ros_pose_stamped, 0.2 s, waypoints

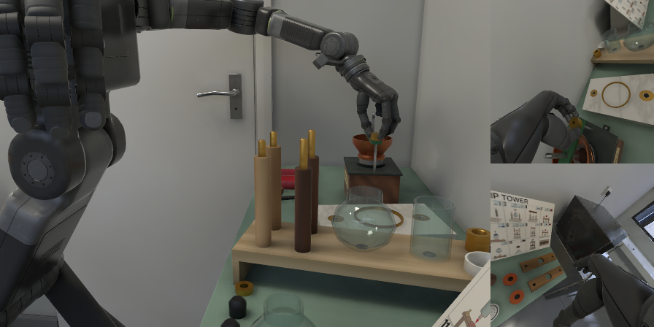R 288 -501 348, 0 0 -100, 50 -87 0, 96, tips 15 -12 123, 21 106 124, 4 106 125, -13 107 122, -28 104 102. L 587 219 185, 5 1 -100, -78 62 -4, 15, tips 15 -32 123, 24 -63 125, 5 -61 125, -10 -40 61, -21 -39 55. Base. Camera 440 -759 377, -15 95 -26, 99 15 -3
right_pose: {position: {x: 0.2881, y: -0.5007, z: 0.3482}, orientation: {x: -0.966, y: -0.260, z: 0.001, w: 0.002}}
right_gripper: {position: 0.0960}
right_thumb: {thumb_x: 0.0150, thumb_y: -0.0120, thumb_z: 0.1231}
right_index: {index_x: 0.0211, index_y: 0.1056, index_z: 0.1242}
right_middle: {middle_x: 0.0040, middle_y: 0.1063, middle_z: 0.1253}
right_ring: {ring_x: -0.0125, ring_y: 0.1067, ring_z: 0.1216}
right_little: {little_x: -0.0281, little_y: 0.1044, little_z: 0.1022}
left_pose: {position: {x: 0.5868, y: 0.2195, z: 0.1849}, orientation: {x: -0.436, y: 0.900, z: -0.009, w: 0.026}}
left_gripper: {position: 0.0151}
left_thumb: {thumb_x: 0.0147, thumb_y: -0.0320, thumb_z: 0.1234}
left_index: {index_x: 0.0236, index_y: -0.0631, index_z: 0.1253}
left_middle: {middle_x: 0.0054, middle_y: -0.0612, middle_z: 0.1245}
left_ring: {ring_x: -0.0097, ring_y: -0.0397, ring_z: 0.0607}
left_little: {little_x: -0.0206, little_y: -0.0392, little_z: 0.0549}
base: {forward: 0.0000, left: 0.0000, turn_left: 0.000}

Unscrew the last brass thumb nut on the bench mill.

right_pose: {position: {x: 0.2884, y: -0.5007, z: 0.3481}, orientation: {x: -0.966, y: -0.260, z: 0.001, w: 0.002}}
left_pose: {position: {x: 0.5863, y: 0.2179, z: 0.1850}, orientation: {x: -0.551, y: 0.834, z: -0.008, w: 0.024}}
left_gripper: {position: 0.0005}
left_thumb: {thumb_x: 0.0172, thumb_y: -0.0525, thumb_z: 0.1159}
left_index: {index_x: 0.0215, index_y: -0.0493, index_z: 0.1207}
left_middle: {middle_x: 0.0053, middle_y: -0.0510, middle_z: 0.1199}
left_ring: {ring_x: -0.0098, ring_y: -0.0402, ring_z: 0.0585}
left_little: {little_x: -0.0206, little_y: -0.0391, little_z: 0.0529}
